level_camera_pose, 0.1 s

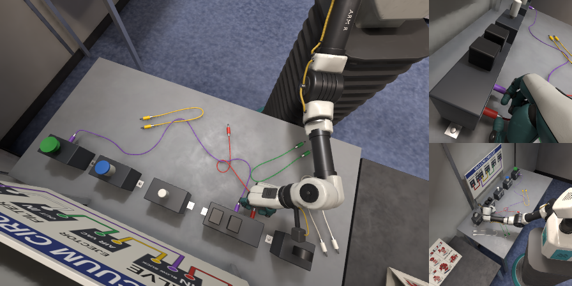R 129 667 17, -7 95 -31, -92 6 38, 12, tips 16 28 106, 17 66 108, 7 43 72, -10 40 61, -22 39 57. Base. Camera 718, 0 94 35, 100 0 0
R532667254493595469408506538012t500500500i500500500m500500500r500500500l500500500 B500500500

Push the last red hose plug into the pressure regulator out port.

R533662261502595468403510524011t500501500m499501502r500498502l500500502
